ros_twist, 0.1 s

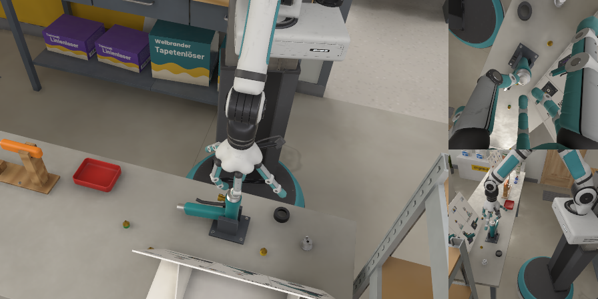R 555 -101 1002, 0 0 -100, 81 -59 0, 33, tips 0 -25 147, 111 -36 131, 14 20 146, -15 20 146, -112 -37 129. Base. Camera 1163 -165 1779, -68 3 -73, -1 100 6

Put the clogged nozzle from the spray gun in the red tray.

twist: {linear: {x: -0.004, y: 0.001, z: -0.079}, angular: {x: 0.00, y: 0.00, z: 0.00}}
gripper: {position: 0.032}
thumb: {thumb_x: 0.000, thumb_y: 0.010, thumb_z: 0.000}
index: {index_x: 0.000, index_y: 0.000, index_z: 0.000}
middle: {middle_x: 0.000, middle_y: 0.000, middle_z: 0.000}
ring: {ring_x: 0.000, ring_y: 0.000, ring_z: 0.000}
little: {little_x: 0.000, little_y: 0.000, little_z: 0.000}
cmd_vel: {linear: {x: 0.000, y: 0.000}, angular: {z: 0.00}}
